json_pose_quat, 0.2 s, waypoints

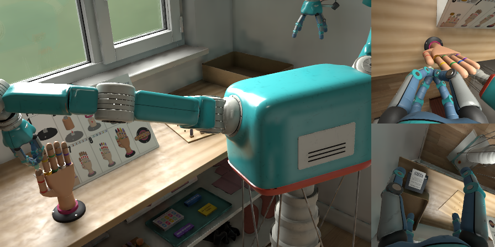R 437 -324 328, 0 0 -100, 0 100 0, 126, tips 0 -73 123, 72 0 123, 0 72 123, -72 0 123. L 113 774 222, 11 -23 -97, 91 -36 19, 0, tips 0 5 121, 6 0 122, 0 -8 122, -6 0 122. Base. Camera -936 692 797, 84 -28 -46, -35 -93 -7
{"right": {"position": [0.437, -0.324, 0.328], "rotation": [0.001, 0.000, -1.000, 0.000], "gripper": 0.126, "thumb": [0.000, -0.073, 0.123], "index": [0.072, 0.000, 0.123], "middle": [0.000, 0.072, 0.123], "ring": [-0.072, 0.000, 0.123]}, "left": {"position": [0.113, 0.774, 0.222], "rotation": [0.126, 0.825, 0.551, -0.021], "gripper": 0.000, "thumb": [0.000, 0.005, 0.121], "index": [0.006, 0.000, 0.122], "middle": [0.000, -0.008, 0.122], "ring": [-0.006, 0.000, 0.122]}, "base": [0.000, 0.000, 0.000]}

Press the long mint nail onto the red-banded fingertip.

{"left": {"position": [0.114, 0.775, 0.215], "rotation": [0.126, 0.825, 0.550, -0.020], "thumb": [0.000, -0.022, 0.098], "index": [-0.034, -0.002, 0.072], "middle": [0.000, 0.033, 0.072], "ring": [0.034, -0.002, 0.074]}}
